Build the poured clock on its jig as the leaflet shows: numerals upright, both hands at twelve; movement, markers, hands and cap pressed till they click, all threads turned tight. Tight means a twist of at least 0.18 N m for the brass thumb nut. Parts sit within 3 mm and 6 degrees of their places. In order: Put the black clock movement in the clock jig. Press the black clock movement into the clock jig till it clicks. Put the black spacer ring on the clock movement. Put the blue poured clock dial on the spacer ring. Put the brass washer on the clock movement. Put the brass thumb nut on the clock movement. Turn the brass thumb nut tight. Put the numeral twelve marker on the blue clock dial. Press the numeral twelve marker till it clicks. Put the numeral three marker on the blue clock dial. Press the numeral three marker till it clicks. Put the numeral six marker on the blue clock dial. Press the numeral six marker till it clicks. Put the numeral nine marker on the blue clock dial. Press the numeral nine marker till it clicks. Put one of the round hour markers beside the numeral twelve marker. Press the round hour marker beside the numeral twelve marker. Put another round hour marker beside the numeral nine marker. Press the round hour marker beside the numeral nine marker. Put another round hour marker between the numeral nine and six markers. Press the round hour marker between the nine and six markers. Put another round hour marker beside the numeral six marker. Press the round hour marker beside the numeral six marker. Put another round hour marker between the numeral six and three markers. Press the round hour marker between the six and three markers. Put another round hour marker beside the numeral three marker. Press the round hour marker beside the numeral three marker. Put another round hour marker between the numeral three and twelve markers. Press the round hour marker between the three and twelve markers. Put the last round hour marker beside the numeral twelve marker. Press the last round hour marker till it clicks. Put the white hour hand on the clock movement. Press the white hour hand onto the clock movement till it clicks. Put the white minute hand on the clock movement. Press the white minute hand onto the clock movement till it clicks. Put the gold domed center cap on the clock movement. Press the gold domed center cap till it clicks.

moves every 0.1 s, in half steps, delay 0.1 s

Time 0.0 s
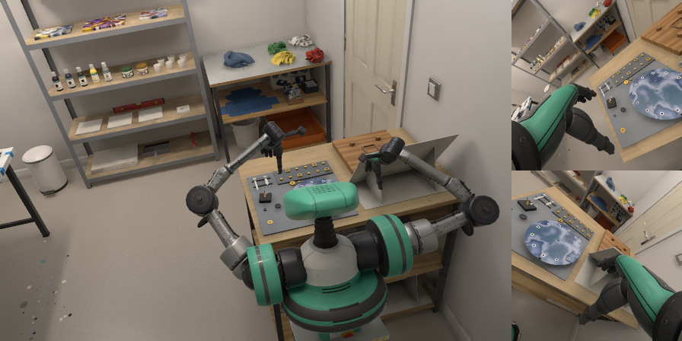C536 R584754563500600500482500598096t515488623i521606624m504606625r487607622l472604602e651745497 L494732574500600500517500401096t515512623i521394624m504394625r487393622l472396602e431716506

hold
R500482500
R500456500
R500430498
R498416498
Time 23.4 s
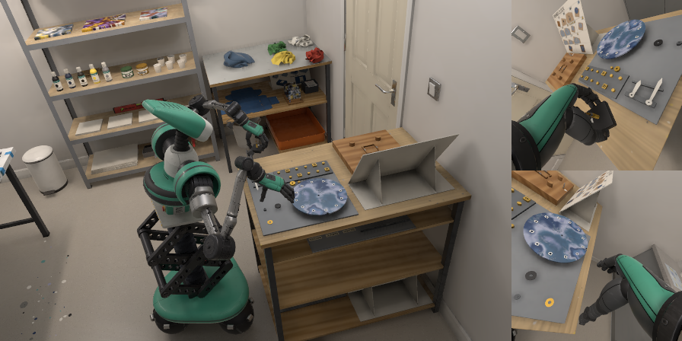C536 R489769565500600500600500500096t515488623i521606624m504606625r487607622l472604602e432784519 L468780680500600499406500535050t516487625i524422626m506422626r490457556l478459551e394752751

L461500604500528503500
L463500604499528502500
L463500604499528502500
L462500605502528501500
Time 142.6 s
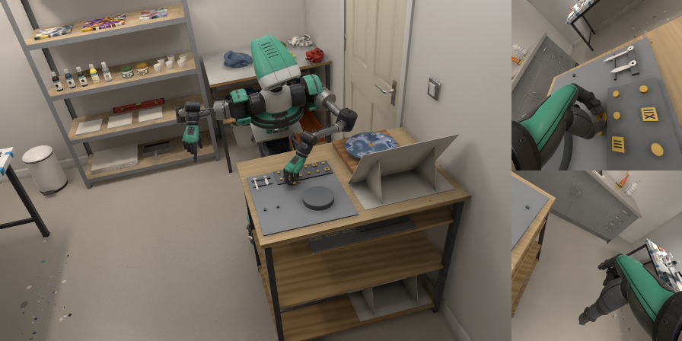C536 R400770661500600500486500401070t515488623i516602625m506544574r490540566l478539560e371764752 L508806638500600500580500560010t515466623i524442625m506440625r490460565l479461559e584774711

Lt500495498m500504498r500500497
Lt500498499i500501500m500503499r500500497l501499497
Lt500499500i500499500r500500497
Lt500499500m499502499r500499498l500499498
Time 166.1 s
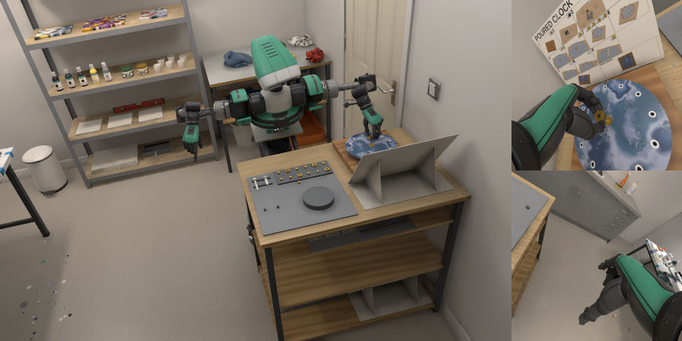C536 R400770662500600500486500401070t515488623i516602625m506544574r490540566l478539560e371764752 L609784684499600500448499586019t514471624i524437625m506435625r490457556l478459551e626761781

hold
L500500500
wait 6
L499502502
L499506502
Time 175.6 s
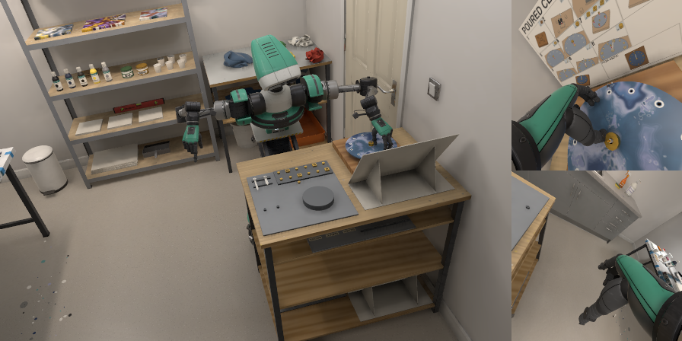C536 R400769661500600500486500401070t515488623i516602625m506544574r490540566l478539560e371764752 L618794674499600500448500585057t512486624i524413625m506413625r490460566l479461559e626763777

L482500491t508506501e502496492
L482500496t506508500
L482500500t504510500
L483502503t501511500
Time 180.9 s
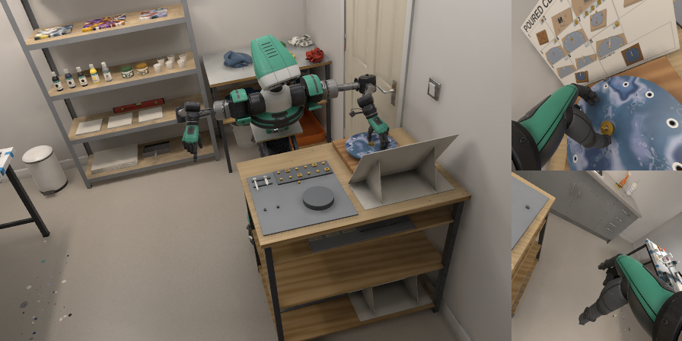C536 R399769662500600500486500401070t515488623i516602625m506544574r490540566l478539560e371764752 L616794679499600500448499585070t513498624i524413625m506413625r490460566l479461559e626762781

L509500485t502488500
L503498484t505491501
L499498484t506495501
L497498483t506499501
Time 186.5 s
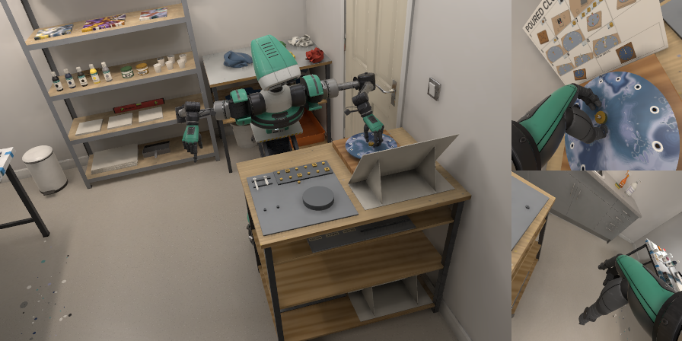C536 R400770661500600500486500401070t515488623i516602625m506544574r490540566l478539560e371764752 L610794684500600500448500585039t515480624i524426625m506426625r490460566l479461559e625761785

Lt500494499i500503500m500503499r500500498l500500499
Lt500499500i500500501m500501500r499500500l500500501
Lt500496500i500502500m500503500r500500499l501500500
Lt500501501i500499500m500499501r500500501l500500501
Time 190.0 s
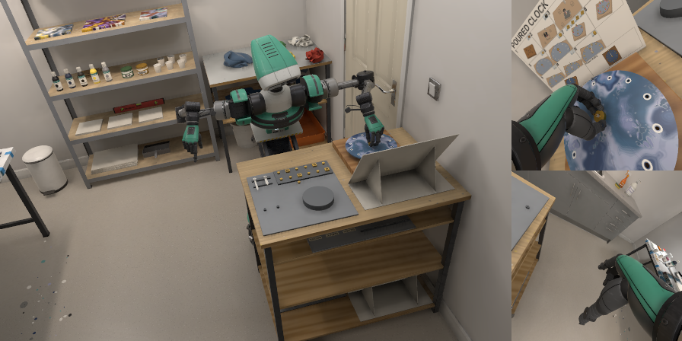C536 R400770661500600500486500401070t515488623i516602625m506544574r490540566l478539560e371764752 L610794684500600500472500596017t517470624i525439625m505438625r490460560l479460554e625759789

L500498500500552500500
L500498500499552502500
L502498501499550502500r499499499l500499498
L500498500499550502500
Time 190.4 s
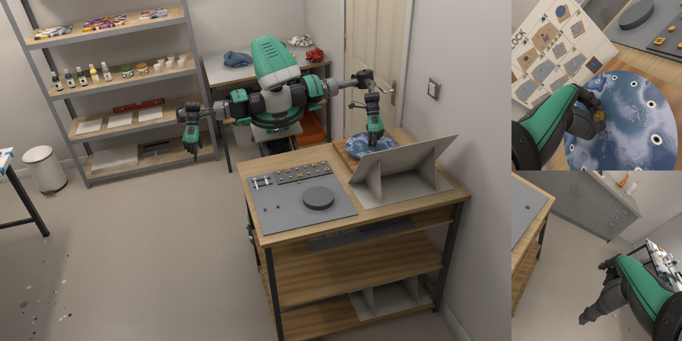C536 R400770661500600500486500401070t515488623i516602625m506544574r490540566l478539560e371764752 L610794684500600500513500599016t516470624i525439625m505438625r490459557l478459552e624759791

L500498500500550500500
L500498500500550500500r500499499
L500498500500550500500
L500498500499552502500
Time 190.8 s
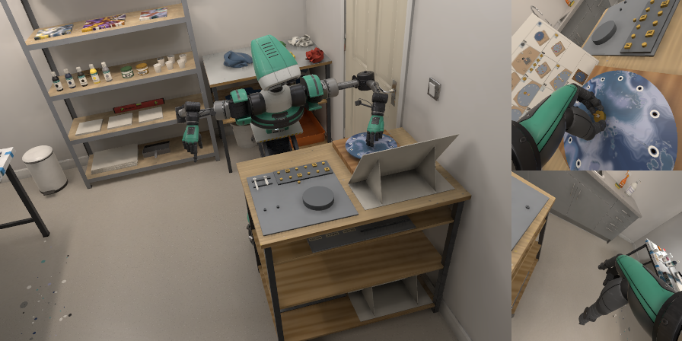C536 R400770661500600500486500401070t515488623i516602625m506544574r490540566l478539560e371764752 L610795684500600500543500590016t516470624i525439625m505438625r490458556l478459551e625760788

L500498500499552502500
L500498500500550500500
L501498498500550500500
L501498498500550500500
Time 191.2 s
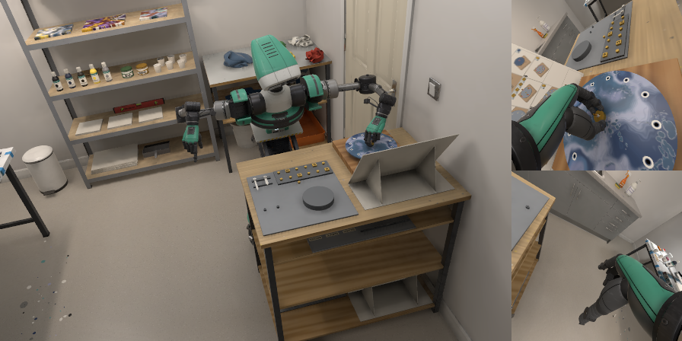C536 R400769661500600500486500401070t515488623i516602625m506544574r490540566l478539560e371764752 L610795684500600500572500569016t516470624i525439625m505438625r490458556l478459551e626762781

L500498500500550500500
L500498500500550500500
L500498500500550500500e498506448
L500496500500550500500
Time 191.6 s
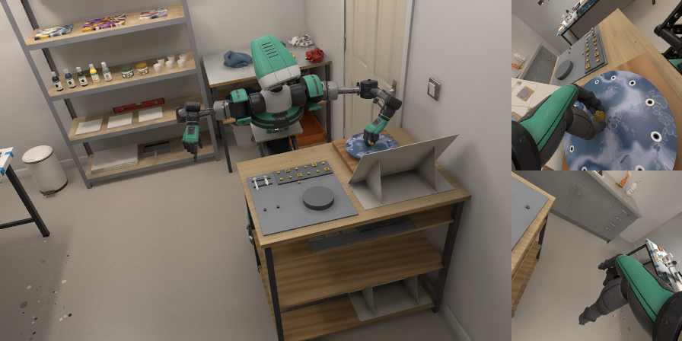C536 R400770661500600500486500401070t515488623i516602625m506544574r490540566l478539560e371764752 L610795684499600500592501539016t516470624i525439625m505438625r490458556l478459551e626765772

L499496497501550498500t499473490r500499499
L499498497501552498500
L498496499500550500500
L498496499500532500500
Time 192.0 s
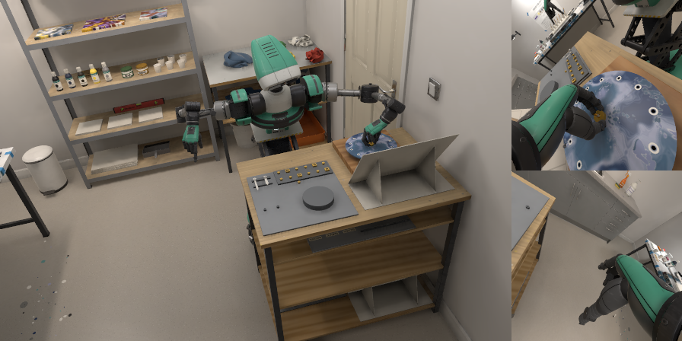C536 R400769662500600500486500401070t515488623i516602625m506544574r490540566l478539560e371764752 L610795684500600500600500503016t516470624i525439625m505438625r490457556l478459551e624767762

hold
hold
hold
hold
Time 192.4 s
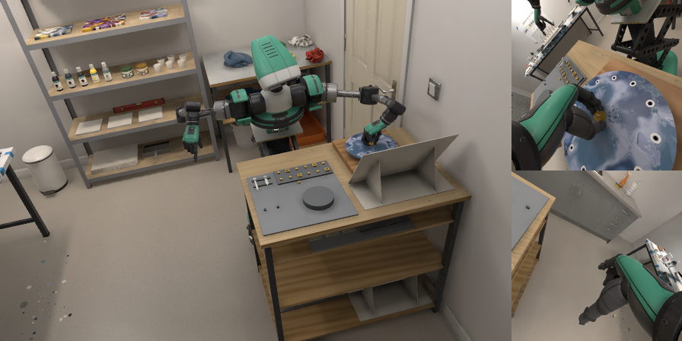C536 R400769662500600500486500401070t515488623i516602625m506544574r490540566l478539560e371764752 L610795684499600500600501494016t516470624i525439625m505438625r490457556l478459551e623767758

hold
hold
hold
Lt498473490m501513495
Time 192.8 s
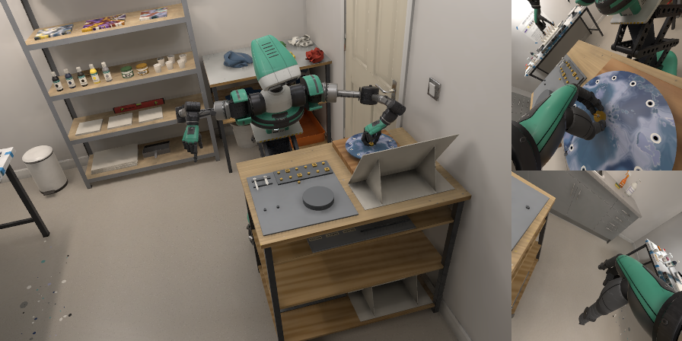C536 R400769661500600500486500401070t515488623i516602625m506544574r490540566l478539560e371764752 L610795684499600500600501494016t516470624i525439625m505438625r490457556l478459551e623767758

hold
hold
Lt498485495i498508497m499507497
L500494500t500498500i500501500m499501500
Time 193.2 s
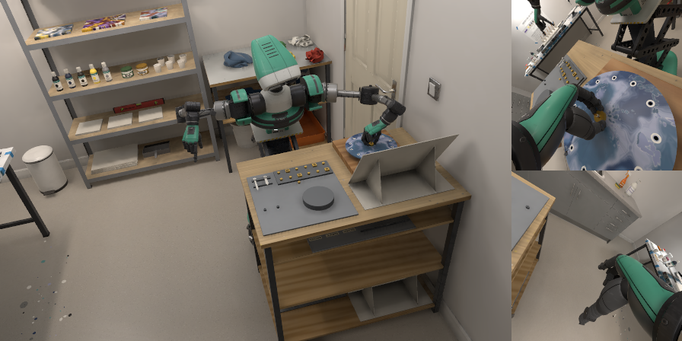C536 R400769661500600500486500401070t515488623i516602625m506544574r490540566l478539560e371764752 L610795684499600500600501494017t516470624i525439625m507437625r490457556l478459551e623767758

Lt500501500i500499500m499499500
Lt500501500i500499500m500499500
Lt500501499i500498499m500498499
Lt500502499i500498499m500498499
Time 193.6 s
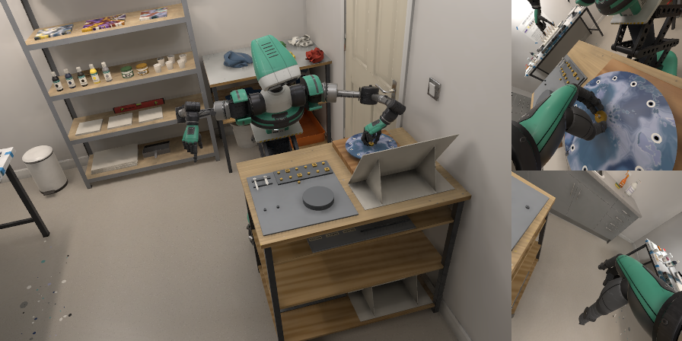C536 R400770661500600500486500401070t515488623i516602625m506544574r490540566l478539560e371764752 L610794684500600500600500494021t516473625i525437626m506436626r490457556l478459551e623767758

L500500500i500498500
Lt499505500i499492500m500494500r500502504l500501503
hold
Li499495500r500502507l501502506
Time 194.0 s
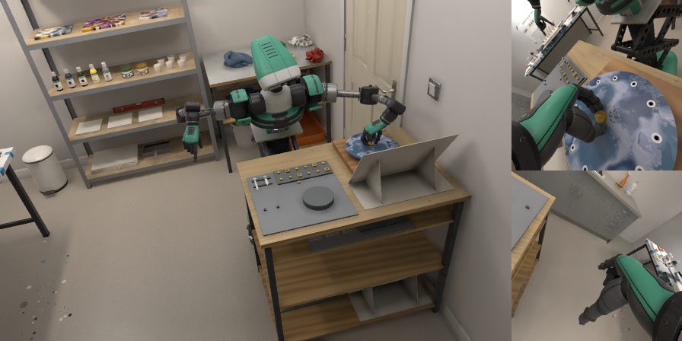C536 R400770661500600500486500401070t515488623i516602625m506544574r490540566l478539560e371764752 L610794684500600500600500494030t516476624i524432625m506431625r490458558l478459552e623767757

Ll500501504
Lr500500504l500500502
L500500500500494500500r500500502l500500502
L500500500500460500500t500499500r500500502
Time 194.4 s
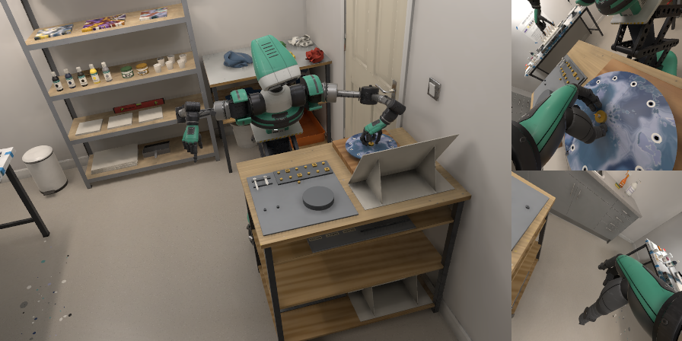C536 R400770661500600500486500401070t515488623i516602625m506544574r490540566l478539560e371764752 L610794684500600500600500494035t515478624i524428625m506429625r490459564l478460557e623767757

L500500500501424498500r500500502
L501498503500404500500l501500501
L499498502500398500500l501500501
L499498502500398500500
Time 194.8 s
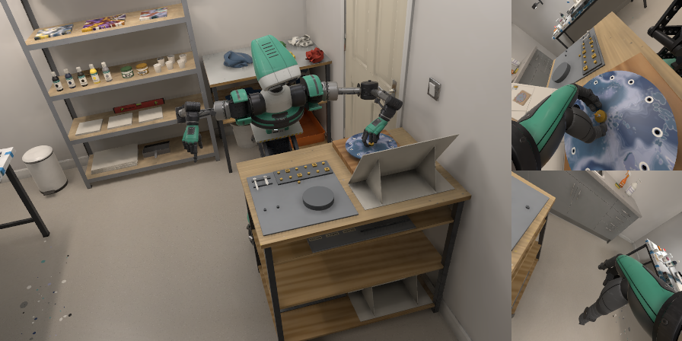C536 R400770661500600500486500401070t515488623i516602625m506544574r490540566l478539560e371764752 L610794684500600501589499546034t515477624i524428625m506429625r490460566l479461559e625766769

L500498500498398499500
L500498500498398499500
L500500500497398501500
L500500500498398499500
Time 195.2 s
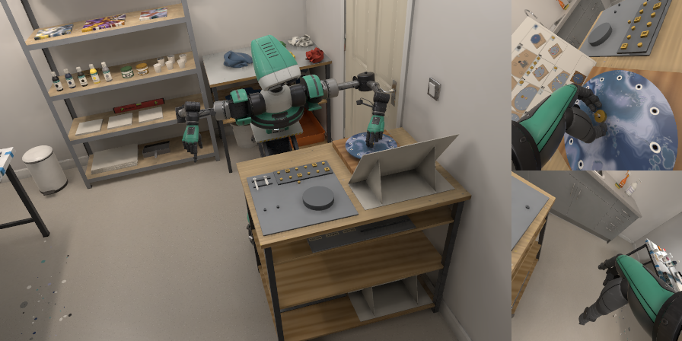C536 R400770661500600500486500401070t515488623i516602625m506544574r490540566l478539560e371764752 L610794684500600501535499594034t515477624i524428625m506429625r490459566l479461559e625760786

L498498499498400499500
L498498499498400499500
L500498500499406497500
L500500500499438497500
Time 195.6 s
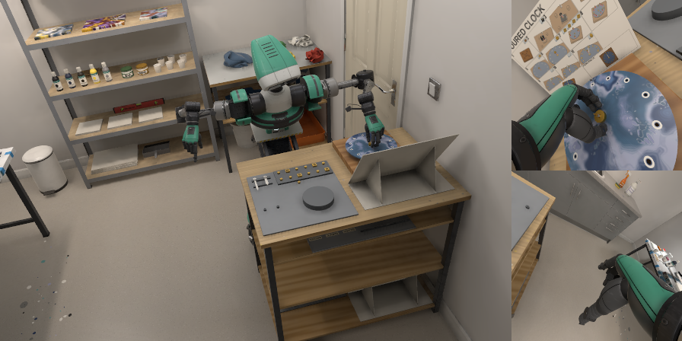C536 R400770662500600500486500401070t515488623i516602625m506544574r490540566l478539560e371764752 L610794684499600500465499594034t515477624i524428625m506429625r490459566l479461559e624759790

L501500498
hold
hold
hold
L500500500500498500500
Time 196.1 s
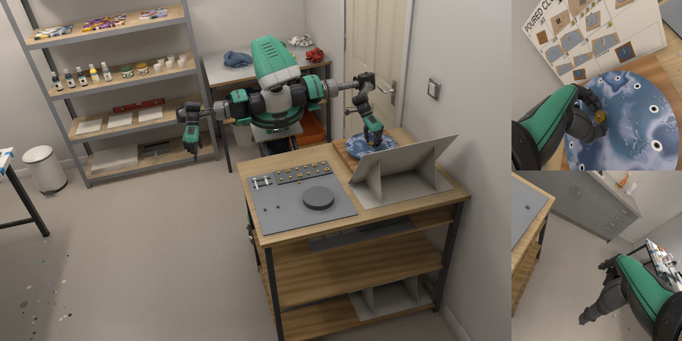C536 R400769661500600500486500401070t515488623i516602625m506544574r490540566l478539560e371764752 L610794684500600500448500586034t515477624i524428625m506429625r490459566l479461559e625761786

hold
hold
L499500502
Lt500499500i500503500m501502500
Lt500493500i500508500m501508500
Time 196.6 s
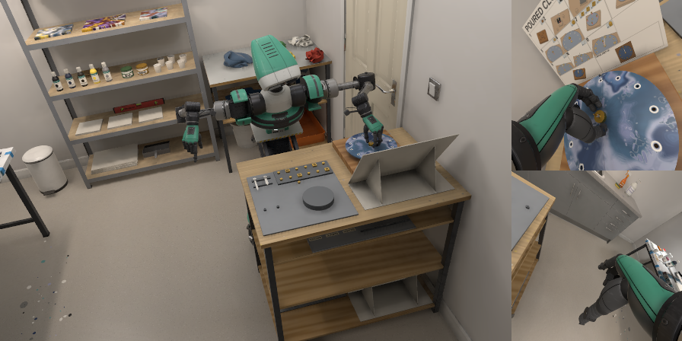C536 R400770661500600500486500401070t515488623i516602625m506544574r490540566l478539560e371764752 L610794684500600500448500585034t515477624i524429625m506429625r490459566l479461559e625761785

Lt500490500i500512500m500512500
Lt499490500i500508500m500510500
L500498500t500503500i500503500m500502500
Lt501491497i499505498m500504497r500500499l500500499
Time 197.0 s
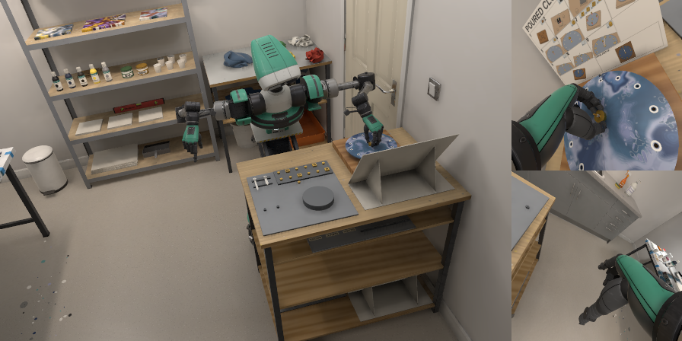C536 R400770661500600500486500401070t515488623i516602625m506544574r490540566l478539560e371764752 L610794684500600500448500585021t515473625i524437626m507437626r490459566l479461559e625761785

Lt502479493i498509496m499509495r500500497l500500498
Lt503471489i498513495m499513494l500500497
L500498500500504500500m499512495r500500497
L500498500500520500500t502473490m499513494r500500497l501499498
L500498500500538500500t501476492m500512495r500500497l501499498
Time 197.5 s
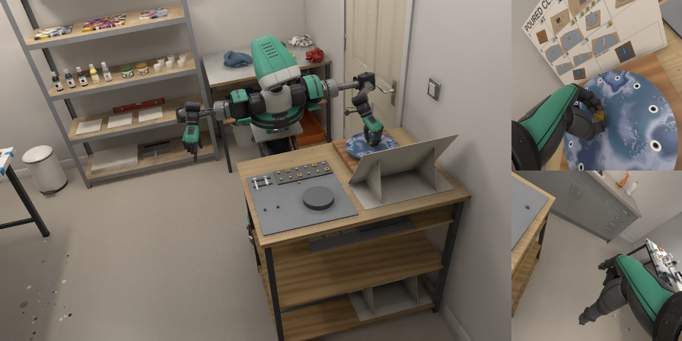C536 R400770661500600500486500401070t515488623i516602625m506544574r490540566l478539560e371764752 L610795684500600500448500586017t516471624i524438625m506438625r490460563l479461556e625761786

L499498502500550500500t500474490i497514495m500513494r500500497l501499498
L497498501499552502500t500473490m500512495r500500497l500500498
L498498499499550502500l500500498
L498498499500550500500t499476491i498514495m500508496r500499497l500500498
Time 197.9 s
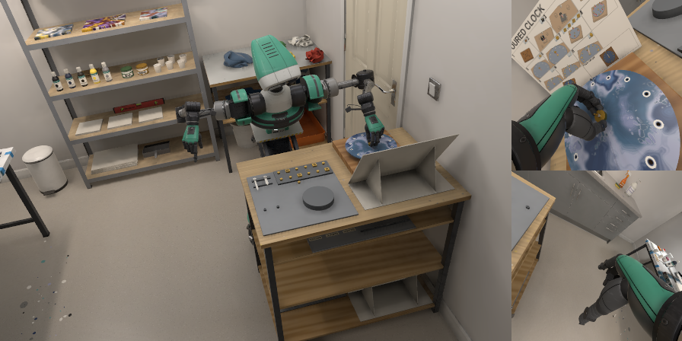C536 R400769661500600500486500401070t515488623i516602625m506544574r490540566l478539560e371764752 L610795684500600500477500597017t518471624i524437625m506440624r490460559l479460554e624758790

L496498500500552500500t498473490i498516495m500509496l500499498
L498498499500498500500t496474490m500508496
Lt495474490r499499499
Lt494474490
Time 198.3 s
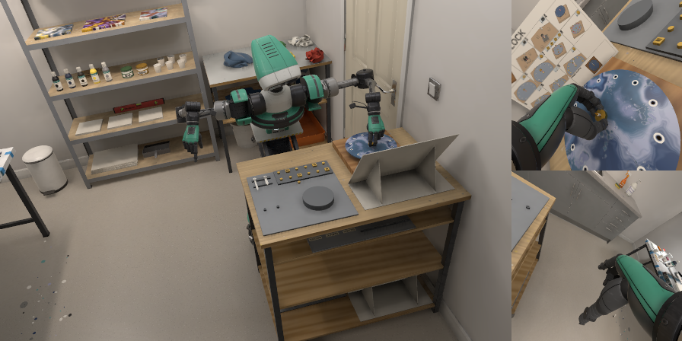C536 R400769661500600500486500401070t515488623i516602625m506544574r490540566l478539560e371764752 L611795684500600500500500600016t520470624i525438626m505441625r490459557l479459551e624758791

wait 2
Lt497477492i496514495r500499499
L500496500t498489497i498506498m500504498r500499500
Lt500501500i501500500m500499500r500501500
Li501499500r500501500
L497496501t500501500i500499500m500498500
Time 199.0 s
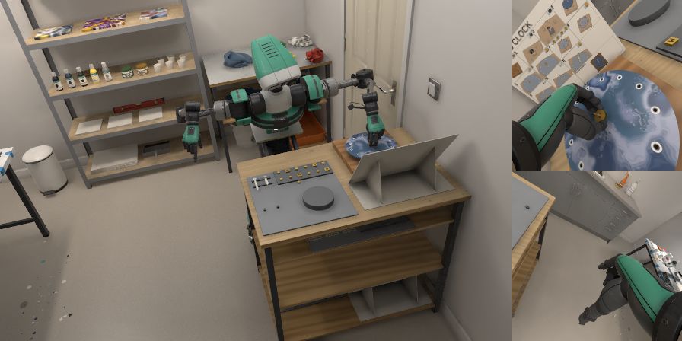C536 R400770661500600500486500401070t515488623i516602625m506544574r490540566l478539560e371764752 L611794684500600500494500600018t518471624i525436626m505440625r490458556l478459551e624758791

Lt500501500i500498500m500498500
Li500499500
Lt499506500i500493500m500492500r500501502l500501501
Lt498505500i499494500m501490500r500501504l501503503
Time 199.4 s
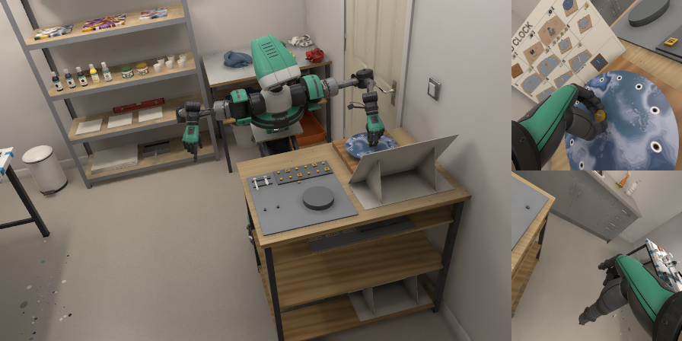C536 R400770661500600500486500401070t515488623i516602625m506544574r490540566l478539560e371764752 L610794684500600500494500600022t518473624i526434626m505437625r490459556l478459551e624758791

Lt497504500l500502505
Lt498501500i499499499m501498500r500500506
L502500501l500500502
L502500501500498500500i499500500r500500504l501500502
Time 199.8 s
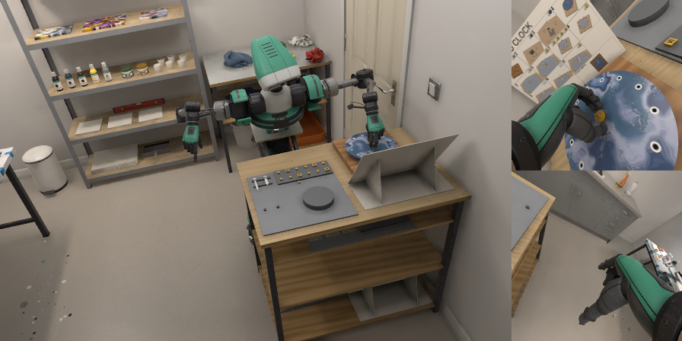C536 R400770661500600500486500401070t515488623i516602625m506544574r490540566l478539560e371764752 L610794684500600500494500600034t516478624i524429625m506428625r490460562l478461556e624758791

L500500500500486500500
L500500500500474500500r500500502l501500502
L500500500500466500500l500500502
L500498500500466500500
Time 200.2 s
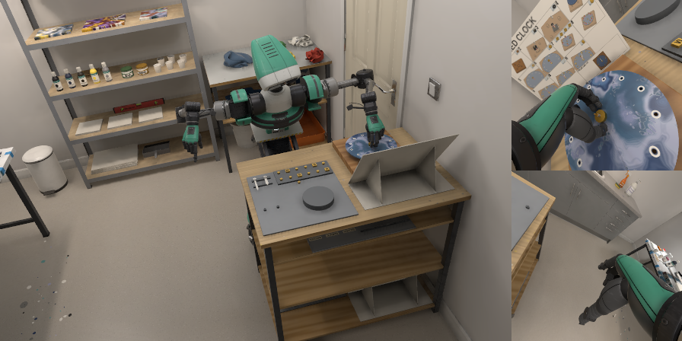C536 R400770661500600500486500401070t515488623i516602625m506544574r490540566l478539560e371764752 L610794684500600500484500599034t516478624i524429626m506428625r490460565l479461558e624758790

L500498500501466498500t499500500
L500500500501466498500
L500502500500466500500
L500502500498470499500
